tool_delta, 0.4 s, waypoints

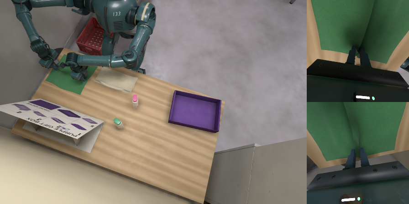R -570 1049 615, 1 100 -1, -36 0 -93, 14. L -383 1050 539, -1 100 0, 35 1 94, 15. Base. Camera 1883, 5 94 35, 100 -5 0

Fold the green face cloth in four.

R500500504500500500492 L499499504500500500493
